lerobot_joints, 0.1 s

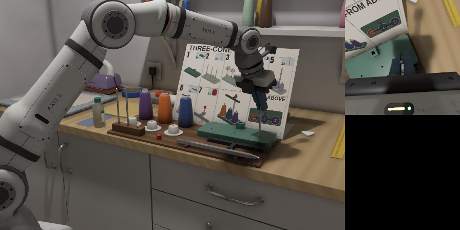R joints 47 35 69 6 50 -13, 565 -521 130, 35 -27 -90, -60 -80 1, 5. Torso joints 414. Camera -449 -511 421, 92 24 -31, 25 -97 -1
{"j1.pos": 47.2, "j2.pos": 35.1, "j3.pos": 69.1, "j4.pos": 5.7, "j5.pos": 50.3, "j6.pos": -13.3, "grip.pos": 4, "t1.pos": 414.2}

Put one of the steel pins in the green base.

{"j1.pos": 47.2, "j2.pos": 35.2, "j3.pos": 69.7, "j4.pos": 5.7, "j5.pos": 49.6, "j6.pos": -13.4, "grip.pos": 0, "t1.pos": 414.2}
